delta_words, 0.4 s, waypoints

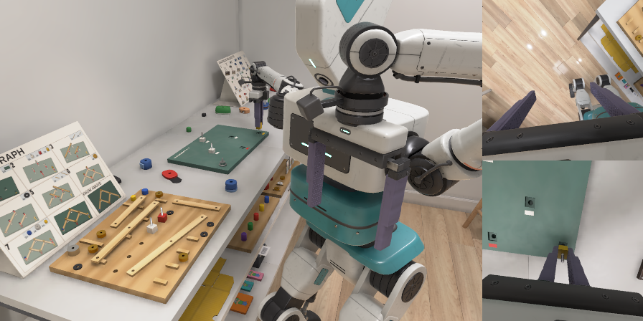R 74 595 1663, 0 100 0, 42 0 91, 21. L 160 335 490, 0 100 0, -56 0 83, 128. Base. Camera 1442, -1 43 90, 100 2 0

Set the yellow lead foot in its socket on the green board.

R left 1 down 23 away 1 tipaway 0 close 21 L right 0 B500500500
